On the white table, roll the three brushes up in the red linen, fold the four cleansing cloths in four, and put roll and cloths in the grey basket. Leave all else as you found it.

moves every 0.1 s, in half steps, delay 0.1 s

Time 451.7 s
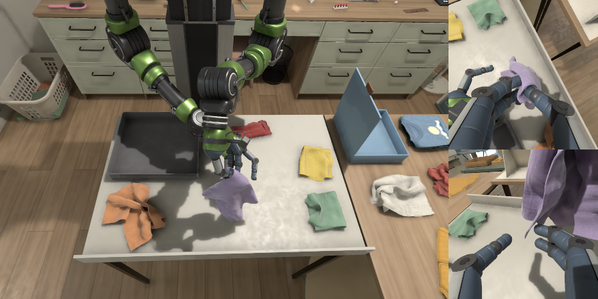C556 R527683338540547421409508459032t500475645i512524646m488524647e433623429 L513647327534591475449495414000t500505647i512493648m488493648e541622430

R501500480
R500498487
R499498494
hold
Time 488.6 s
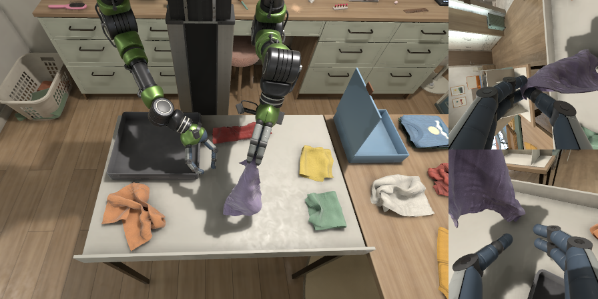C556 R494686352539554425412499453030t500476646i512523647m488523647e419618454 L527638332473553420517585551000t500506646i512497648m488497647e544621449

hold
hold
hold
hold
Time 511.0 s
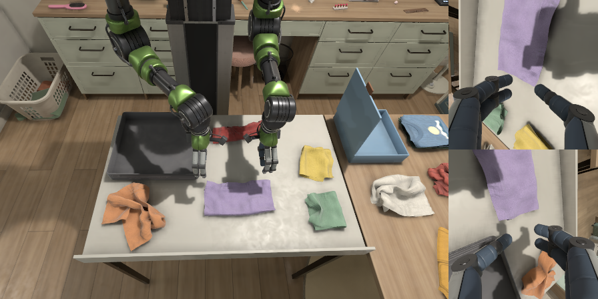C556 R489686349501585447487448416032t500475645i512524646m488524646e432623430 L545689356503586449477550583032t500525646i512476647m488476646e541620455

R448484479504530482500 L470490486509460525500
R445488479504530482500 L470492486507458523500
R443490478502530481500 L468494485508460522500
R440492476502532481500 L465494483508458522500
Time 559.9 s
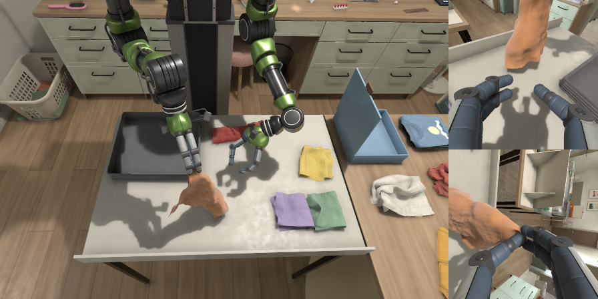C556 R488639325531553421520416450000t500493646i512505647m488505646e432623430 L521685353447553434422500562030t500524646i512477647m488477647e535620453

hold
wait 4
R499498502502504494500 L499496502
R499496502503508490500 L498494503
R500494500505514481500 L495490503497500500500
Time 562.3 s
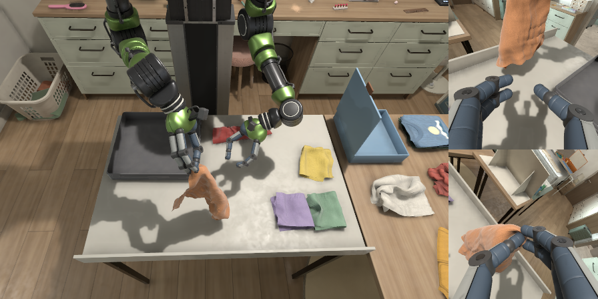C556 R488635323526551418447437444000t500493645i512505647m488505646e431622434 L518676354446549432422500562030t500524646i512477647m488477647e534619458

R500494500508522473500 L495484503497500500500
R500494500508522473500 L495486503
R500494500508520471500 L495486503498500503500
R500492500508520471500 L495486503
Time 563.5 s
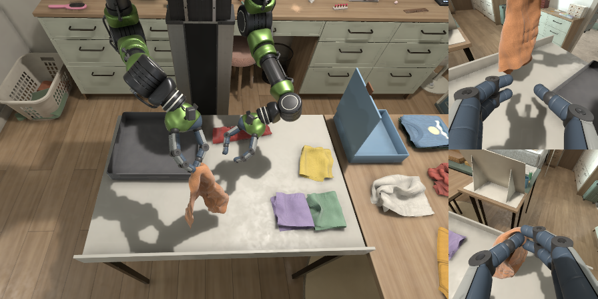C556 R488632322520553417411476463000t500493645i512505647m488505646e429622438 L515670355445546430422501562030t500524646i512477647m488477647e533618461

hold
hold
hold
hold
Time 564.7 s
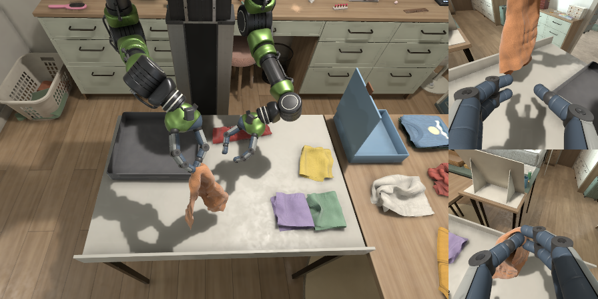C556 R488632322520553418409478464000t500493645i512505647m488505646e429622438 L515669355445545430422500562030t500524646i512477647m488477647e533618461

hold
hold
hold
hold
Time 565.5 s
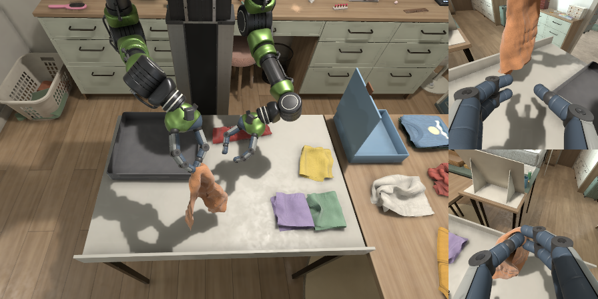C556 R488632322520553418409478464000t500493645i512505647m488505646e429622438 L515669355445545430422500562030t500524646i512477647m488477647e533618461

hold
hold
hold
hold
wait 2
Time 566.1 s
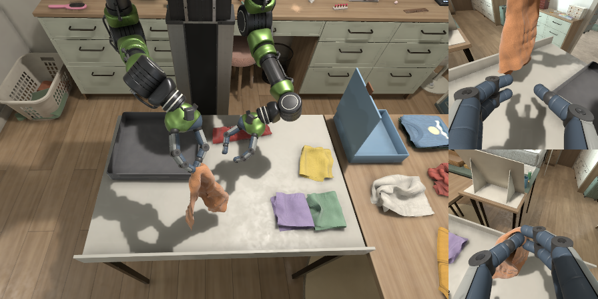C556 R488632322520553418409478464000t500493645i512505647m488505646e429622438 L515669355445545430422500562030t500524646i512477647m488477647e533618461

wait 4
R500498503504504495500
R500498503507508491500
R500496503514512486500
R500496503518514481500
R502496501520516478500
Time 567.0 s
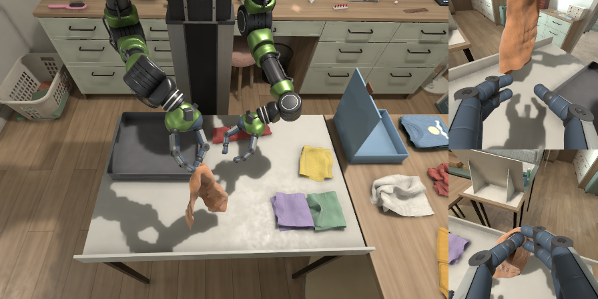C556 R488632322520555419407483466000t500493645i512505647m488505646e429622438 L515669355445545430422500562030t500524646i512477647m488477647e533618461

R502498501521518476500
R500498500521520476500
R500498503521520476500
R500498503521520476500
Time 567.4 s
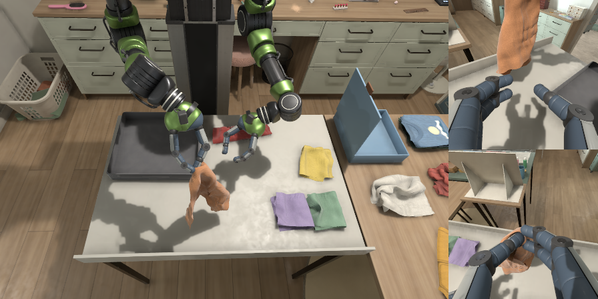C556 R488632322519562424403499474000t500493645i512505647m488505646e430622437 L515669355445545430422500562030t500524646i512477647m488477647e533618461

R500496503520520478500
R502496501519520477500
R502496501519520477500
R500498503519520477500
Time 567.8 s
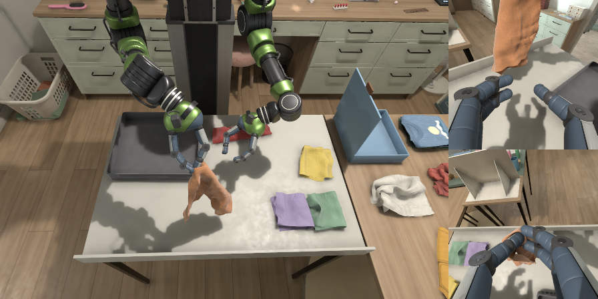C556 R488632322520569430402516488000t500493645i512505647m488505646e430622436 L515669355445545430422500562030t500524646i512477647m488477647e533618461

R500498503519522477500
R500498503517522478500
R500496503516524477500
R500496503516524477500
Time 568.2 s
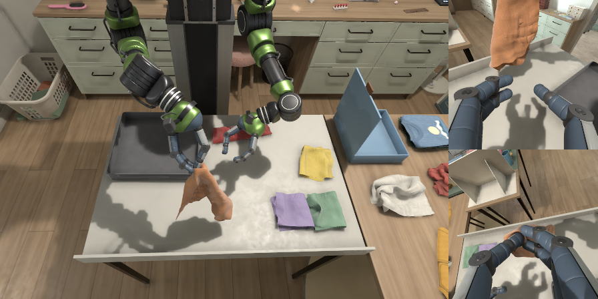C556 R489632323521573434404527500000t500493645i512505647m488505646e430622436 L515669355445545430422500562030t500524646i512477647m488477647e533618461

R500498503516524477500
R500498503516524477500
R500498503515524478500
R500498503515524478500
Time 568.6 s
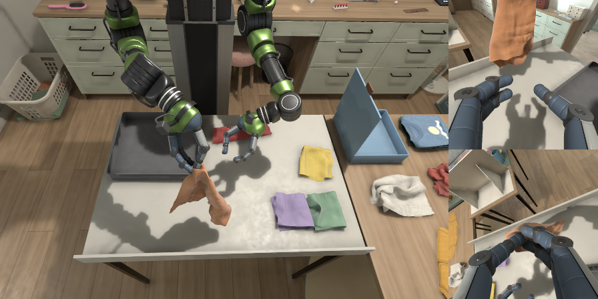C556 R489631323522576438409539516000t500493645i512505647m488505646e430622436 L515669355445545430422500562030t500524646i512477647m488477647e533618461

R500498503516524480500
R500498503516526480500
R500498503516526480500
R502498501515526478500
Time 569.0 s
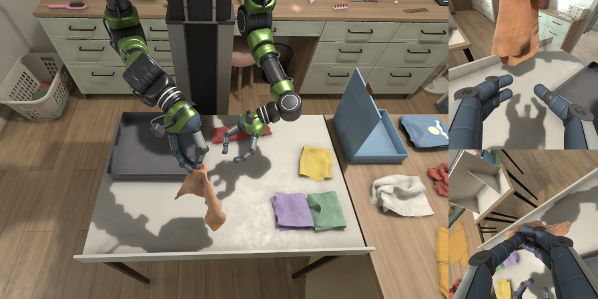C556 R489631323523579443419548534000t500493645i512505647m488505646e430622436 L515669355445545430422500562030t500524646i512477647m488477647e533618461

R500498503515526478500
R502498504515526478500
R500498503515526481500
R500498503514526483500
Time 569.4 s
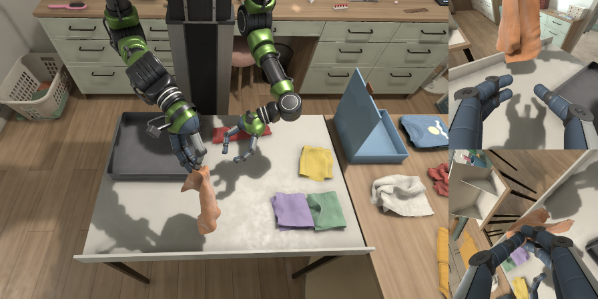C556 R489631323524581446430553547000t500493645i512505647m488505646e429622436 L515669355445545430422500562030t500524646i512477647m488477647e533618461

R500498503512524484500
R500498503510518487500
R500498503507514491500
R500498503505508494500
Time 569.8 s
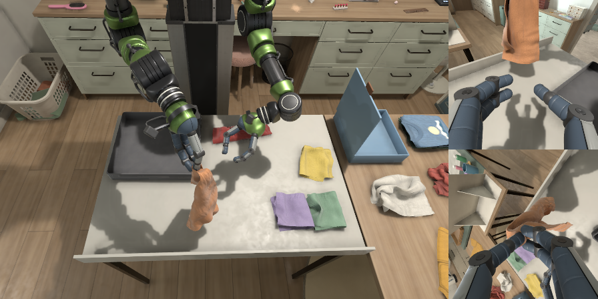C556 R489631323525583449443555561000t500493645i512505647m488505646e429622436 L515669355445545430422500562030t500524646i512477647m488477647e533618461

hold
hold
hold
hold
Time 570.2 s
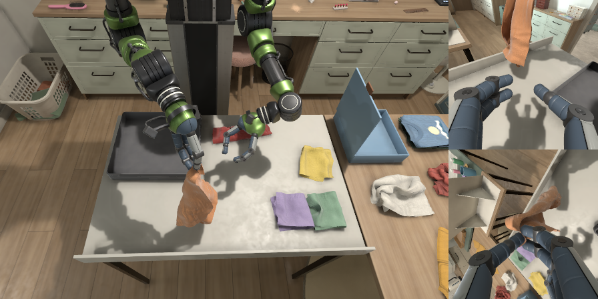C556 R489631323525583450445555563000t500493645i512505647m488505646e429622436 L515669355445545430422500562030t500524646i512477647m488477647e533618461

hold
hold
hold
hold
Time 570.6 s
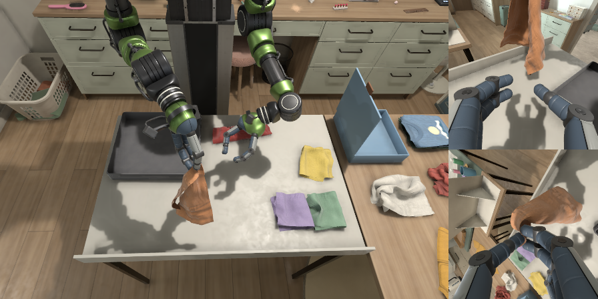C556 R489631323525583450445555563000t500493645i512505647m488505646e429622436 L515669355445545430422500562030t500524646i512477647m488477647e533618461

hold
hold
hold
hold
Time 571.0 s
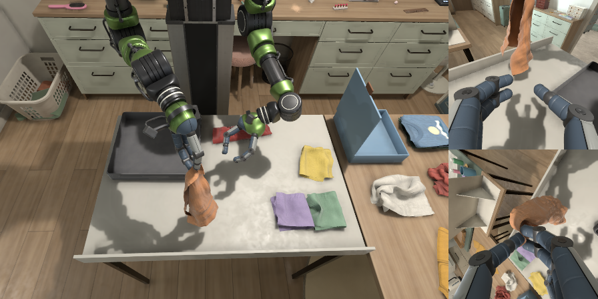C556 R489631323525583450445555563000t500493645i512505647m488505646e429622436 L515669355445545430422500562030t500524646i512477647m488477647e533618461

hold
hold
hold
hold
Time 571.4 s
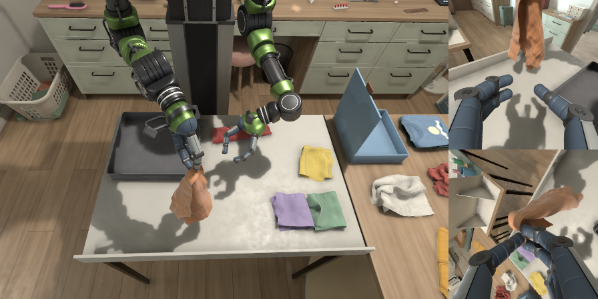C556 R489631323525583450445555563000t500493645i512505647m488505646e429622436 L515669355445545430422500562030t500524646i512477647m488477647e533618461

hold
hold
hold
hold
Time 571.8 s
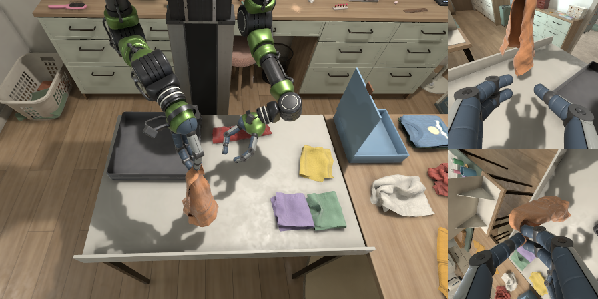C556 R489631323525583450445555563000t500493645i512505647m488505646e429622436 L515669355445545430422500562030t500524646i512477647m488477647e533618461

hold
hold
hold
hold
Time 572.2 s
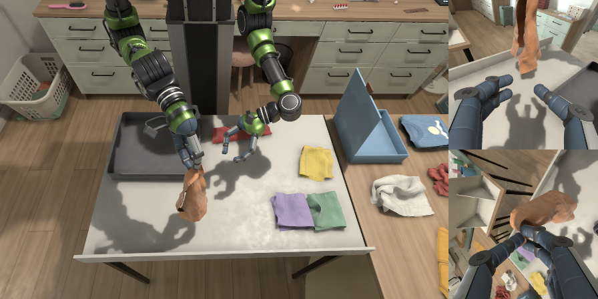C556 R489631323525583450445555563000t500493645i512505647m488505646e429622436 L515669355445545430422500562030t500524646i512477647m488477647e533618461

hold
hold
hold
hold
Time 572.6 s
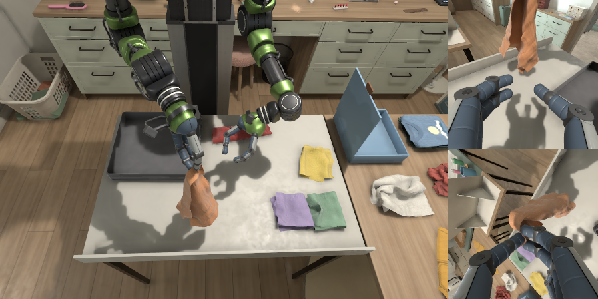C556 R489631323525583450445555563000t500493645i512505647m488505646e429622436 L515669355445545430422500562030t500524646i512477647m488477647e533618461

hold
hold
hold
hold
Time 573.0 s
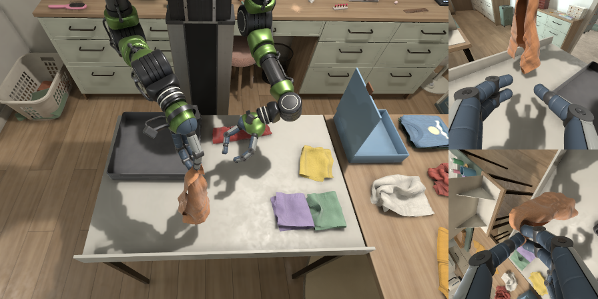C556 R489631323525583450445555563000t500493645i512505647m488505646e429622436 L515669355445545430422500562030t500524646i512477647m488477647e533618461

hold
hold
hold
hold
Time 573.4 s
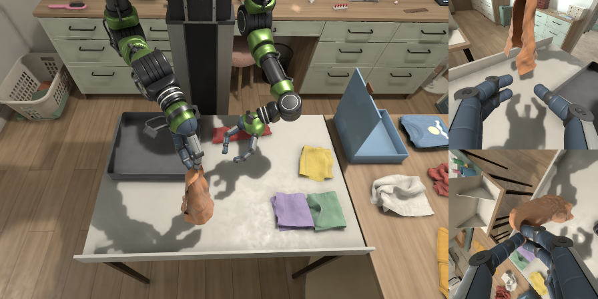C556 R489631323525583450445555563000t500493645i512505647m488505646e429622436 L515669355445545430422500562030t500524646i512477647m488477647e533618461

hold
hold
hold
hold
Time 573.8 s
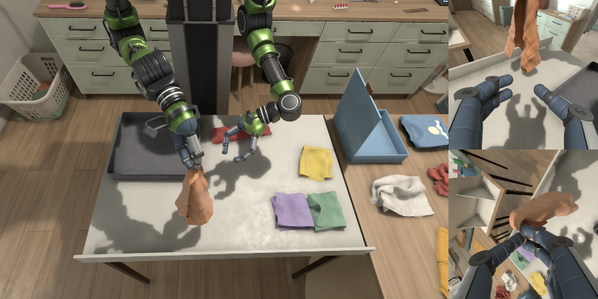C556 R489631323525583450445555563000t500493645i512505647m488505646e429622436 L515669355445545430422500562030t500524646i512477647m488477647e533618461

hold
hold
hold
hold
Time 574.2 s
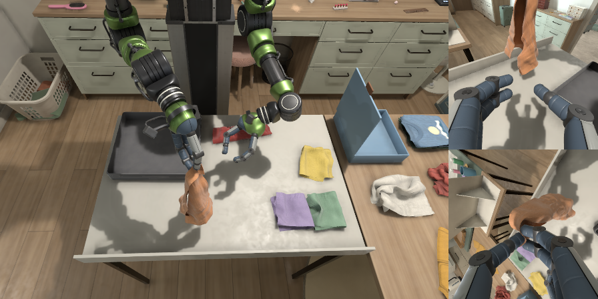C556 R489631323525583450445555563000t500493645i512505647m488505646e429622436 L515669355445545430422500562030t500524646i512477647m488477647e533618461

hold
hold
hold
hold
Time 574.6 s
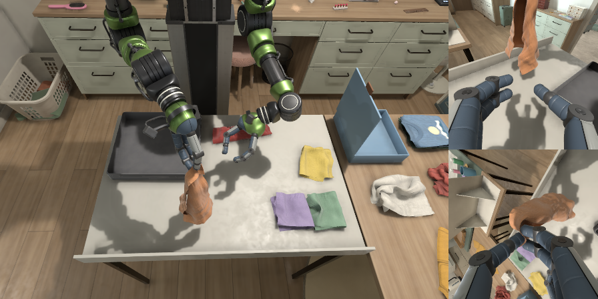C556 R489631323525583450445555563000t500493645i512505647m488505646e429622436 L515669355445545430422500562030t500524646i512477647m488477647e533618461

hold
hold
hold
hold
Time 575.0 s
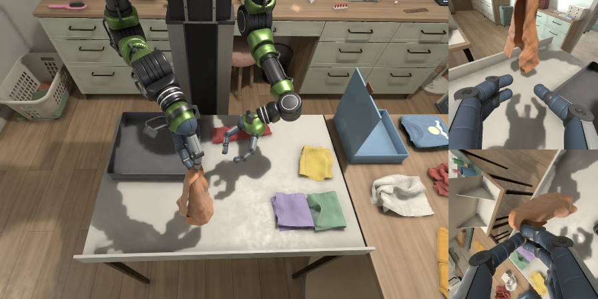C556 R489631323525583450445555563000t500493645i512505647m488505646e429622436 L515669355445545430422500562030t500524646i512477647m488477647e533618461

hold
hold
hold
hold
